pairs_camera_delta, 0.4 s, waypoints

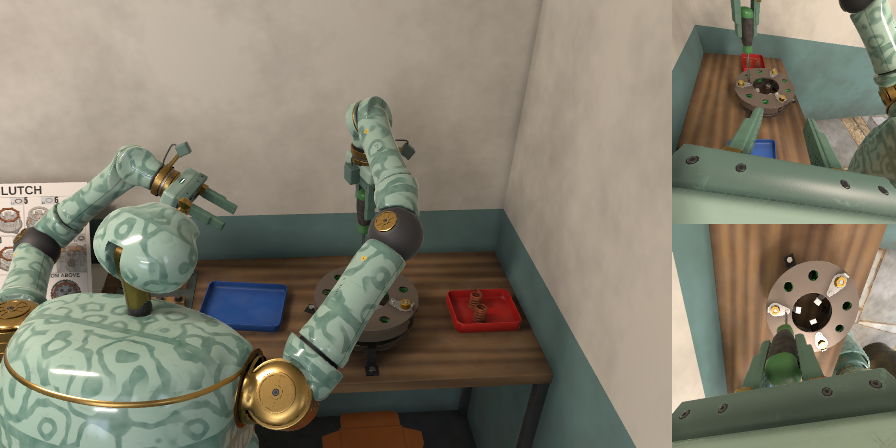R 62 -31 1357, -1 83 55, 41 51 -76, 29. L -228 -18 1306, 87 49 5, -26 53 -81, 52. Base. Camera 991, 2 -84 -55

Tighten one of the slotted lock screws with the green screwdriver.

R: position x=+0 y=+5 z=+3 grip=-29 | L: position x=+0 y=+0 z=+0 rotation rx=+0.0 ry=+0.1 rz=-0.1 | base forward=+0 left=+0 turn_left=+0.0
